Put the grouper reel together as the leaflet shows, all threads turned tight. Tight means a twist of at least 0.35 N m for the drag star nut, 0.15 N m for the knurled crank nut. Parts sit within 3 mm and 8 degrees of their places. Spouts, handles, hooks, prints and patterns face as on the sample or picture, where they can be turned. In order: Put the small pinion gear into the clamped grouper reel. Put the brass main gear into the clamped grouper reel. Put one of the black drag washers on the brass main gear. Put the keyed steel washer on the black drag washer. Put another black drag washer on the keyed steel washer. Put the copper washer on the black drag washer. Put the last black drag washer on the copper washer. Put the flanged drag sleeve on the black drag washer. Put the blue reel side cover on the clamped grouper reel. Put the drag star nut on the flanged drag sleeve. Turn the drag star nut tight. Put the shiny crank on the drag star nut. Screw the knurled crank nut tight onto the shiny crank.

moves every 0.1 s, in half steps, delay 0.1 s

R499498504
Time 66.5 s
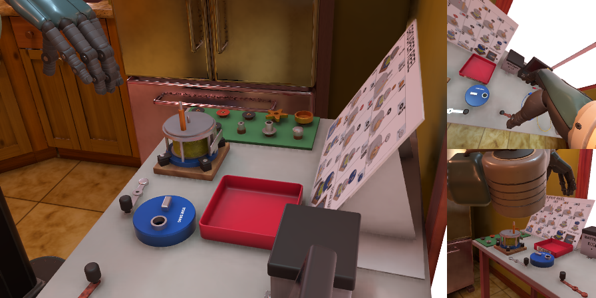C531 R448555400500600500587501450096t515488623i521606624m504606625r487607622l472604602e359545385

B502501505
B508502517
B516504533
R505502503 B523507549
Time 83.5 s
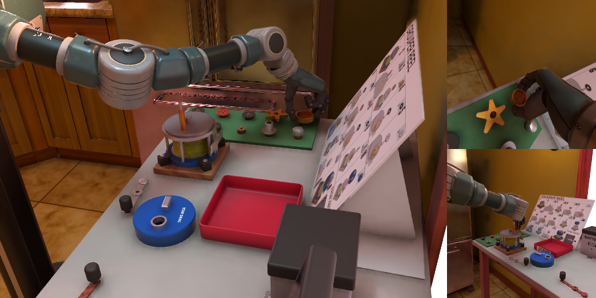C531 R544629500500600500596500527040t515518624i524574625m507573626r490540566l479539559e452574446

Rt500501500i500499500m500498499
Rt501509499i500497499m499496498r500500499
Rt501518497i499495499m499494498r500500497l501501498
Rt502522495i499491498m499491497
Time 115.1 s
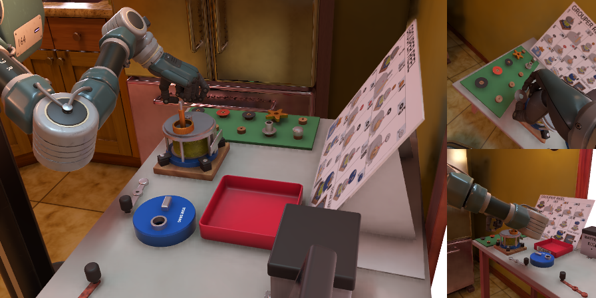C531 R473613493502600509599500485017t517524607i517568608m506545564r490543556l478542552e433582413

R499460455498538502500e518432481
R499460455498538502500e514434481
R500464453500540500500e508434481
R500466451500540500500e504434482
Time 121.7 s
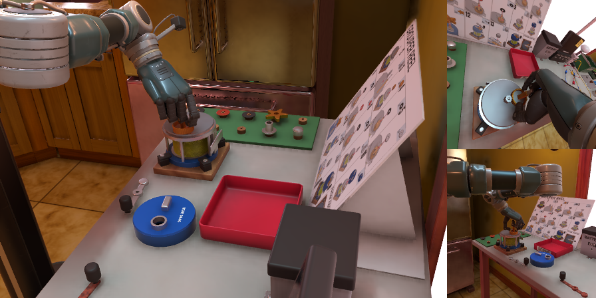C531 R474609461507600505559500420020t516522607i517570608m506545564r490543556l478542552e433545402

R498454510t500496500i499506500m500499504r500499502l500498502
R502440521500502500500t500497499m500499507r500498506l500499503e511456517
R504440550500504500500t500499499m500499507r500499505l501498505e532428544
R505450579500504500500i500501499m500500506r500499503l500499503e548416574
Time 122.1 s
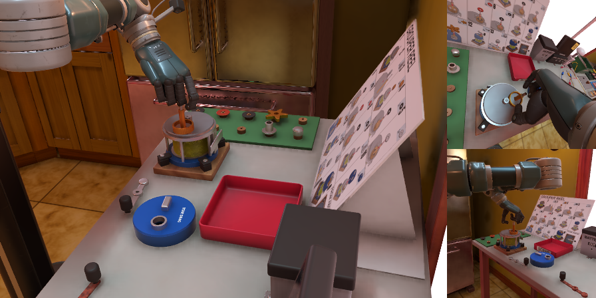C531 R474598466507600505558500419026t516518607i516575608m506544570r490541561l478540555e436535406

R505478599500504500500r500500502e558448590
R506508606500504500500r500500502l500500502e561490597
R505532601500504500500m500500501r500500502e558518601
R504544597500504500500m500500501r500500502
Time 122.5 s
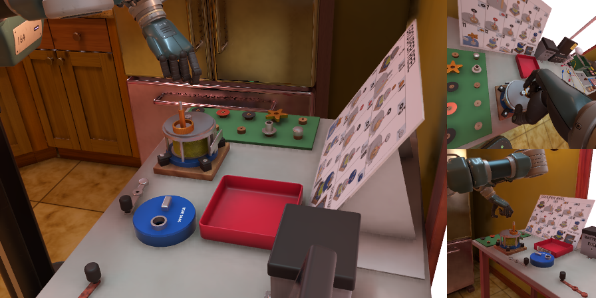C531 R476598487507600504556500417026t516518606i516575607m506544573r490541563l478540557e449530427

R502554595500504500500r500500502l500500502
R504560593502504500500
R506566587502504500500r500499501
R505570581500504498500r500499501
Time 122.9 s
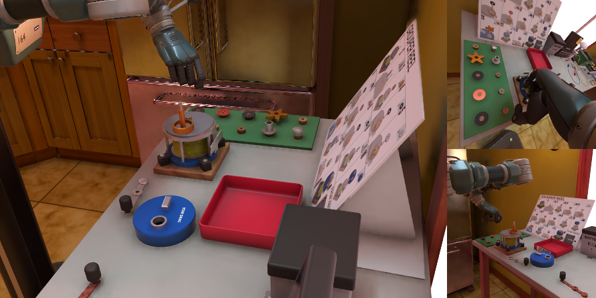C531 R477611506507600505553500415026t516518606i516576607m506544574r490541565l478540559e457539448

R502574574500504498500
R502572566
R502566547e497584540
R500558531502502498500e492596519
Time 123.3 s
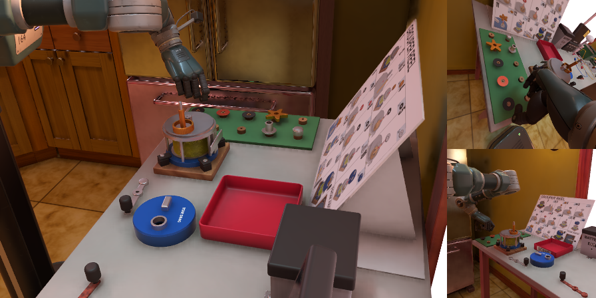C531 R478626519507600504552500414026t516518606i516576607m506544574r490540566l478540559e458553462

R497546512e490574506
R499530504500500500500e492544498
R498518500e494530499
R498510500e495522495
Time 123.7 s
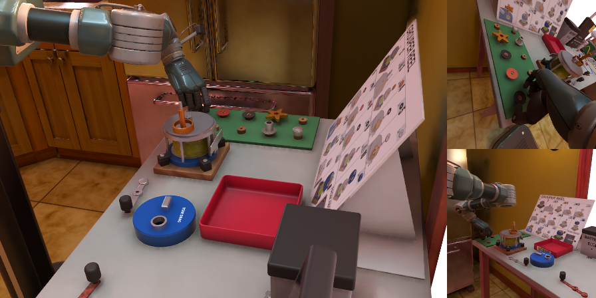C531 R478633521507600504551500414026t516518606i516576607m506544574r490540566l478540559e456564463

hold
hold
R498500502
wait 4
R498500500
hold
hold
hold
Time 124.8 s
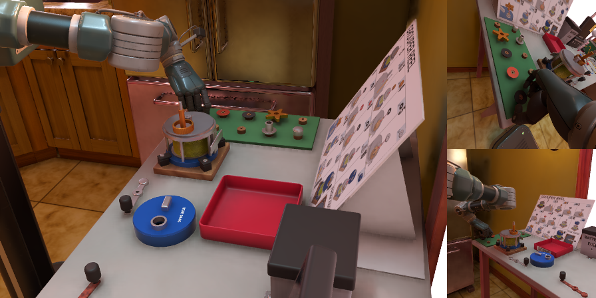C531 R478634521507600504551500414026t516518606i516576607m506544574r490540566l478540559e456566462

Rt500505500i500495500
Re497512495
R498500502
Ri501495500
hold
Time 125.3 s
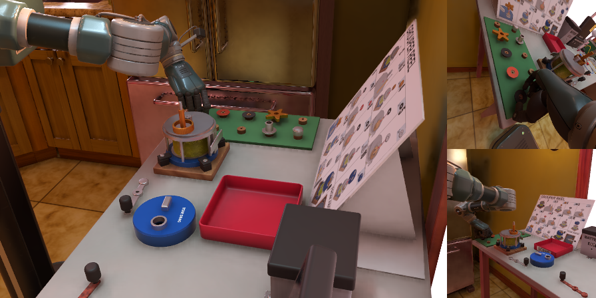C531 R478634521507600504551500414019t516523606i517570607m506544574r490540566l478540559e456567462

Rt500499500i500495500
Rt500496500i500495500
Rt500501500i500499500
Rt500505499i500499499m500500498r500501498l501500498
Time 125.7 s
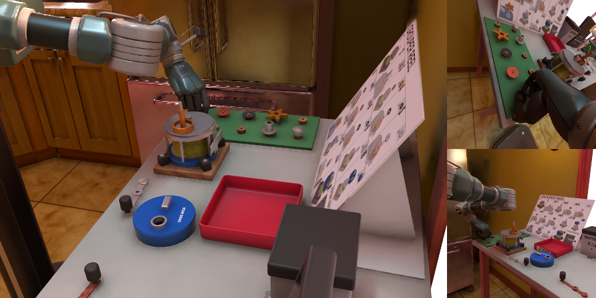C531 R478634521507600504551500414018t516521607i517565608m506544574r490540566l478540559e456567462

Ri500499499m500500497r500500497
Rt501506498i501496498m500500497l501501497
Ri501494498m500500497r500500497
Rt500504498m500500497r500500497l500500498
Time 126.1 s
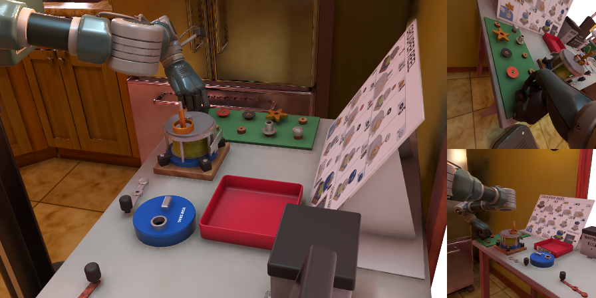C531 R478634521507600504551500414017t517524607i517568608m506544571r490540563l479540556e456567462

Rm500500497r500500497l500500498
hold
R500496502m500500497r500500497l500501498
R500492502
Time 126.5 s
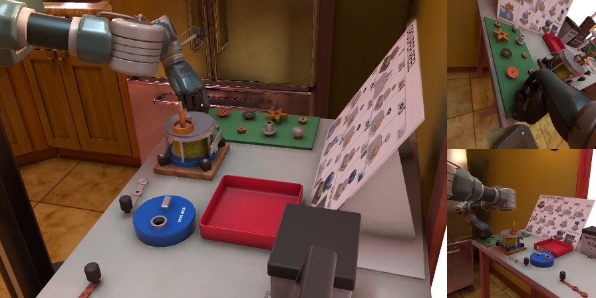C531 R478634521507600504551500414017t517524607i517568608m506544567r490540560l479541554e456567462

R498482498
R496470489m500501498r500501499l500501498e507470487
R495460474e511442478
R495452458e511420468
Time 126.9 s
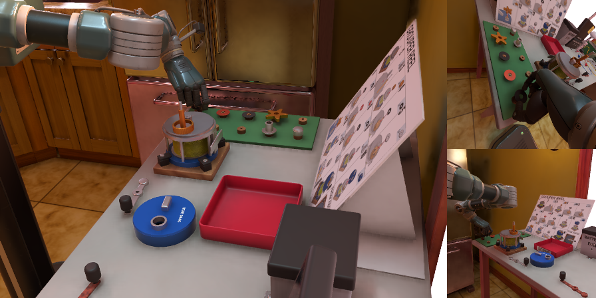C531 R478628518507600505551500414017t517524607i517568608m506545565r490541558l478542552e457561459

R494446441m500500499r499501499e506410452
R495444429500500500500e499422436
R492444423
R493446421e482438420
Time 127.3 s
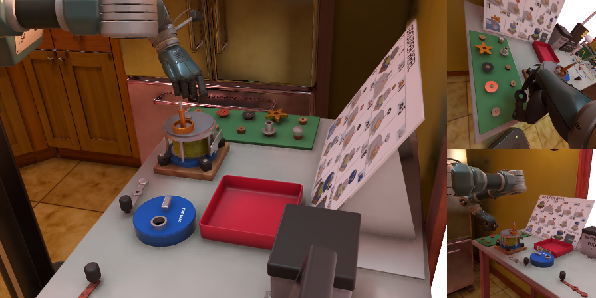C531 R477617504508600505551500414017t517524607i517568608m506545564r490542557l478542552e457545446

R493446421e476414431
R493448421e469410436
R493450421e463436426
R493452419498498500500e457460417
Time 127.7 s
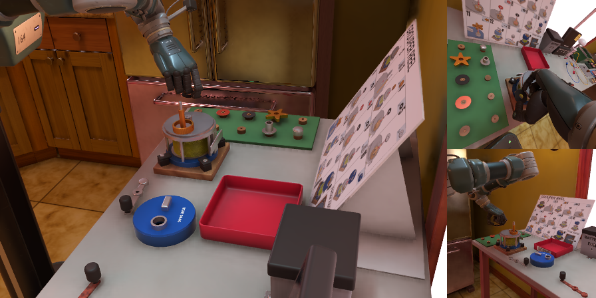C531 R476606487508600505551500414017t517524607i517568608m506545564r490542557l478542552e450528431

R493454417e450470411
R492458414e442474416
R492464423
R494472435
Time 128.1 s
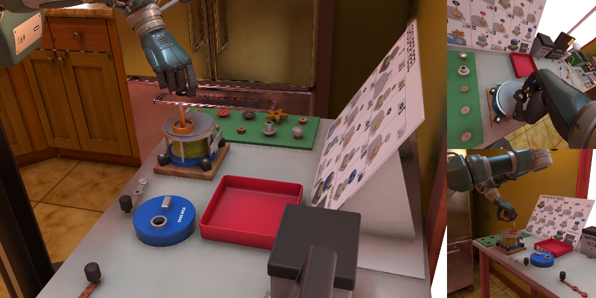C531 R474597469508600505552500415017t517524607i517568608m506545564r490542557l478542552e439523413

R496486452
R497500467
R498508481
R497508493
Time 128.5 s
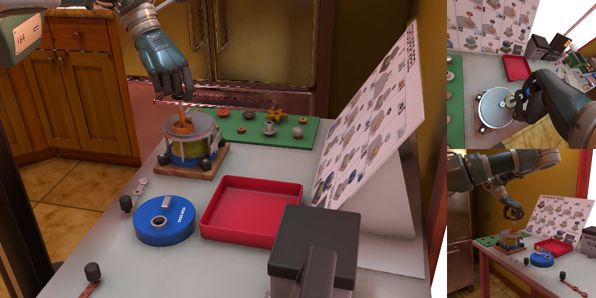C531 R474596461508600505552500415017t517524607i517568608m506545564r490542557l478542552e433523406

R498504502t498503499r500501499
R497502503
hold
hold
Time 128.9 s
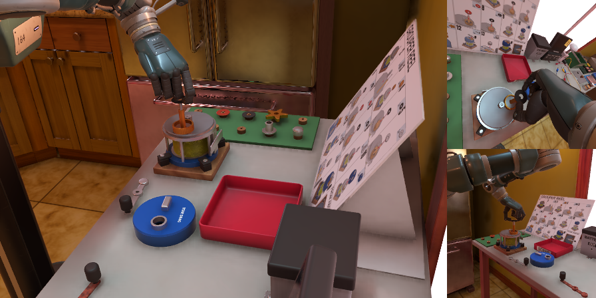C531 R474597460508600505552500415017t516524607i517568608m506545564r490542556l478542552e433524406

hold
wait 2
R499502506
R499504506
R499504506
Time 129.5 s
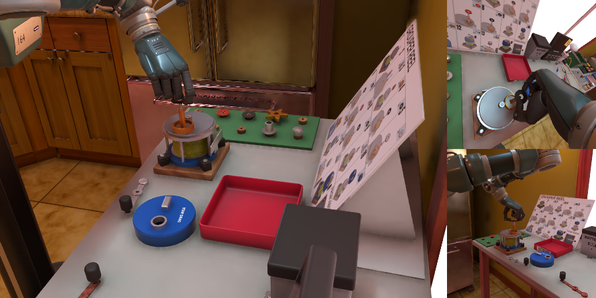C531 R474598461508600504552500414017t515524607i517568608m506545564r490542556l478542551e433524407

R499506504
R498508502
R498510502
R498510502
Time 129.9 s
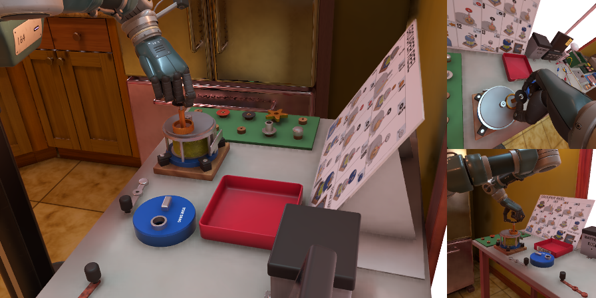C531 R474599461508600504552500414017t515524607i517568608m506545564r490542556l478542551e434525407

R497510503
R497510503
R498508502
R500506502
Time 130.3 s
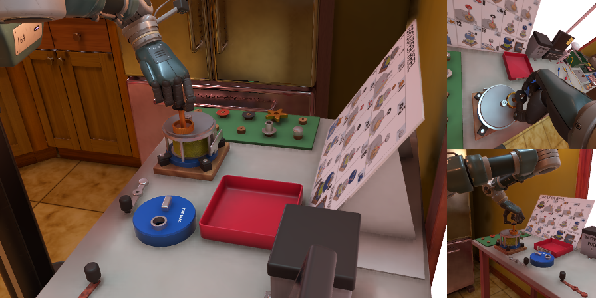C531 R474602461508600504552500415017t515524607i517568608m506545564r490542556l478542551e434526407

R500506502
R499506504
R497504503
R498504502
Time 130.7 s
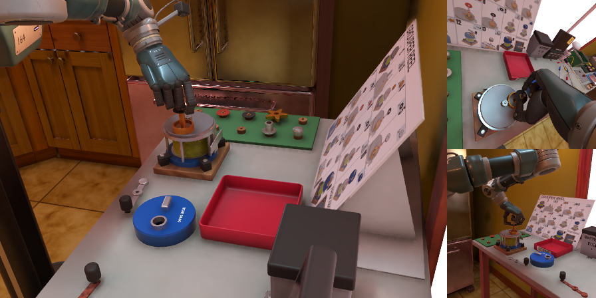C531 R474603461508600504552500414017t515524607i517568608m506545564r490542556l478542551e435527407

R498506502t501504498
R498508502
R497508503
R499508504
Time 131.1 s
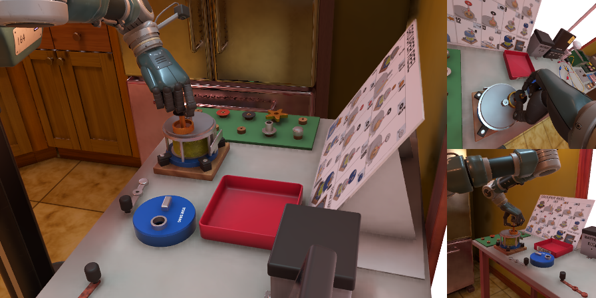C531 R474605461508600505552500414017t516524607i517568608m506545564r490542556l478542551e435528407

R500510502
R498510502
R498510502
R497510503
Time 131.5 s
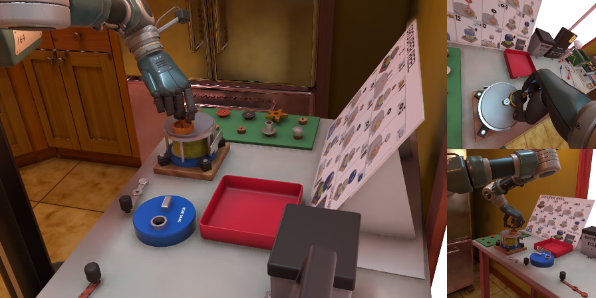C531 R474607461508600505552500415017t516524607i517568608m506545564r490542556l478542551e436529408

R500510502
R500510502
R498508502
R497508503
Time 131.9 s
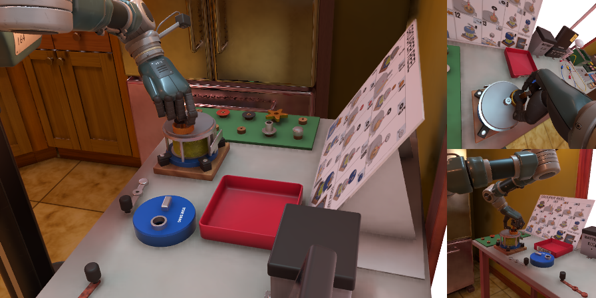C531 R474609461508600504552500414017t516524607i517568608m506545564r490542556l478542551e436530408

R497506503
R500506502
hold
R498498502
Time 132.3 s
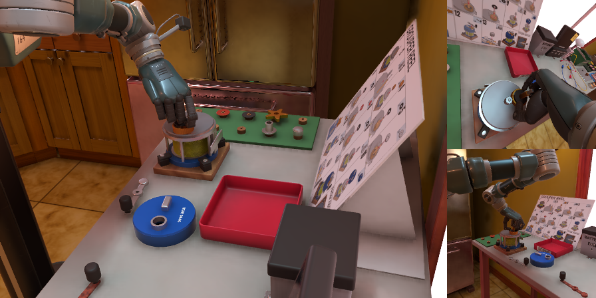C531 R474610461508600505552500414017t516524607i517568608m506545563r490542556l478542551e437531408

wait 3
R499498504
hold
Rt500503499i501495498
Rt500501499i500498499
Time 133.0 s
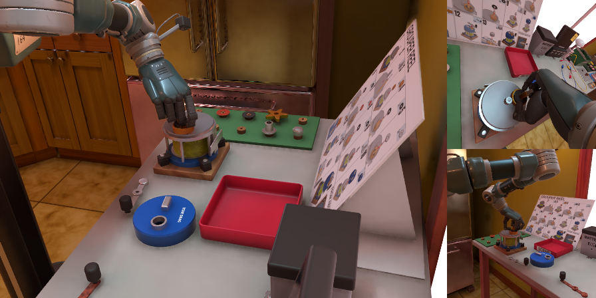C531 R474610461508600505552500414017t516524607i517568608m506545564r490542556l478542551e437531408

R500498502t500499500i500501500
Rt500498500i500502500
R498494502t500497500i500502500
R497486503t500497500i500503500
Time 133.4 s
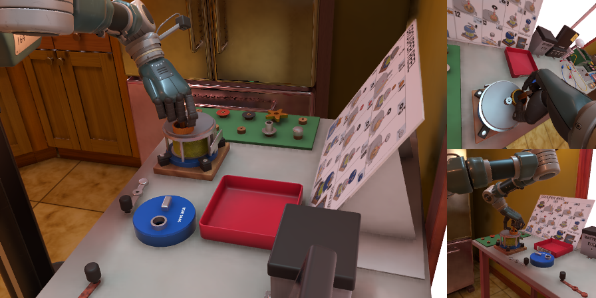C531 R474609461508600505552500414020t516522607i517569608m506545564r490542556l478542551e436530408

R499474504t499495500i499506500m500499503r500499502l500499502
R500454508t499497500m500500506r500497503l500499503
R502438517500502500500t500498500m500499507r500498506l501498505
R510430537i500501499m500500506l500499503
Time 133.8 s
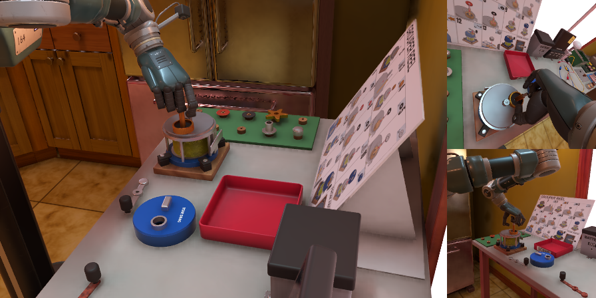C531 R474600462508600505551500414026t516518607i516575608m506544569r490540560l478541554e435526408

R520432560500502502500m500500505l500500503
R528452580500504502500m500500503r500500502l500500502
R532478591500504500500r500500502
R533504595500504500500m500500501r500500502
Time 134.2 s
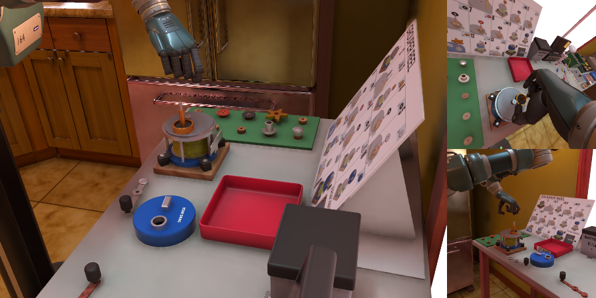C531 R480590477507600504549500413026t516518607i516575607m506544574r490540564l478540558e443521421

R531522593r500500502l501500501e548510592
R530536588500502498500r500500502
R527546584500504498500
R526556579l500499501
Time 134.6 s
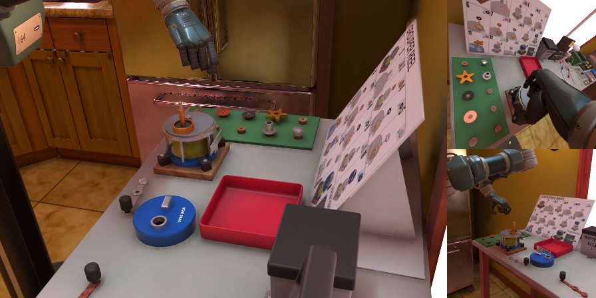C531 R487597496507600504547500412026t516518607i516575607m506544574r490540566l479540559e453525441

R525564573500502500500
R523572566500504498500
R518578559
R514584548500502498500
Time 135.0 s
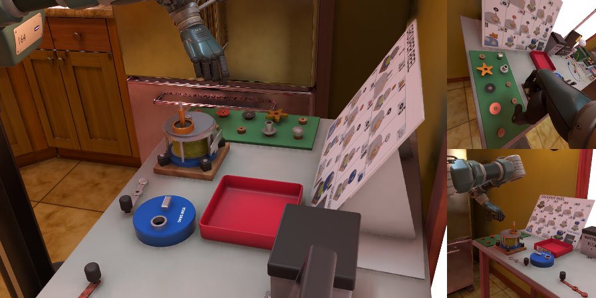C531 R492612510508600504545500411026t516518607i516575607m506544574r490540566l478539559e458536457

R512586537502502500500e508586539
R507578524
R503564513500502500500e496592507
R501544506e494576499
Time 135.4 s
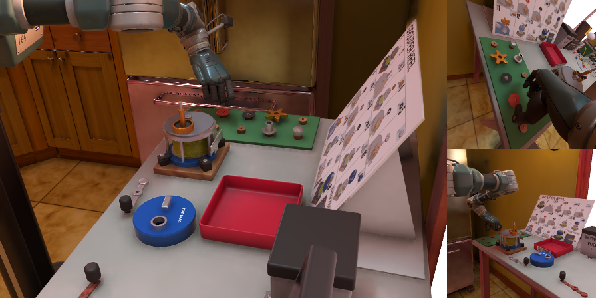C531 R495629516507600504544500410026t516518607i516575607m506544574r490540566l478539559e458553463

R498534500e493554492
R498518500e495530495
R496510501e497520497
R498502502e498512500
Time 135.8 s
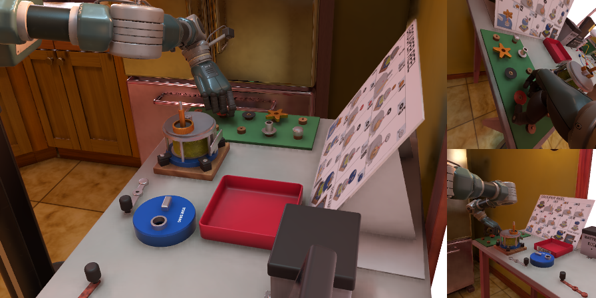C531 R494634516507600504543500410026t516518607i516575607m506544574r490540566l478539559e457561462

Re498506498
hold
hold
R498500502
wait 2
Rt500505499i500495500
